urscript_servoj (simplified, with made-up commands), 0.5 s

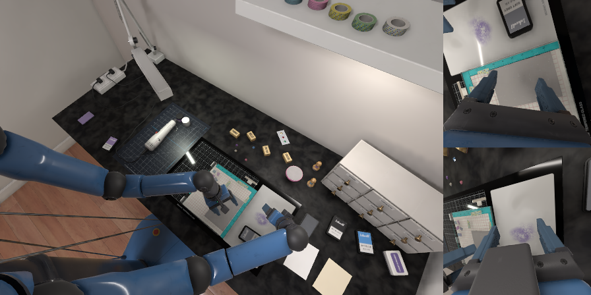R joints 25 21 70 30 -89 -32, 574 -321 71, 25 44 -86, 19 -90 -40, 76. L joints -40 18 77 12 -77 109, 456 -166 66, 10 -36 -93, -93 31 -22, 76. Torso joints 714. Camera 335 -348 985, 29 39 -88, 73 -68 -6
right: servoj([0.4345, 0.3670, 1.2290, 0.5292, -1.5494, -0.5654])
right: rq_move(48)
left: servoj([-0.7058, 0.3077, 1.3474, 0.2162, -1.3406, 1.9047])
left: rq_move(48)
set_torso([0.714])

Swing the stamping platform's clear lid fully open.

right: servoj([0.3439, 0.4091, 1.1252, 0.6510, -1.7840, -0.4385])
left: servoj([-0.6309, 0.2215, 1.4870, 0.0758, -1.4750, 1.5279])
